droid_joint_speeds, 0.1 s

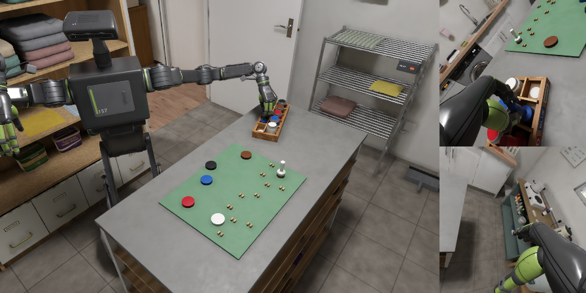R joints 125 64 -80 114 -88 97 -130, 410 -270 381, 0 0 -100, 100 0 0, 96, tips 15 -12 123, 21 106 124, 4 106 125, -13 107 122, -28 104 102. L joints 121 133 -94 76 98 -80 -57, 111 712 92, 5 1 -100, -100 -3 -5, 9, tips 16 -33 124, 24 -59 125, 6 -57 125, -10 -43 56, -22 -42 51. Torso joints 422. Base. Camera 1272 53 908, -74 26 -62, 34 94 0

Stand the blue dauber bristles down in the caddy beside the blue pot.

[0.00, 0.00, 0.00, 0.00, 0.00, 0.00, 0.00, 0.00, 0.000, 0.000, 0.000, 0.000, 0.000, 0.000, 0.000, 0.000, 0.000, 0.000, 0.000, 0.000, 0.000, 0.000, 0.000, 0.04, 0.01, -0.07, -0.04, -0.01, 0.04, -0.06, 1.00, 0.000, 0.000, 0.000, 0.000, 0.000, 0.000, 0.000, 0.000, 0.000, 0.000, 0.000, 0.000, 0.000, 0.000, 0.000, 0.000, 0.000, 0.000, 0.00]
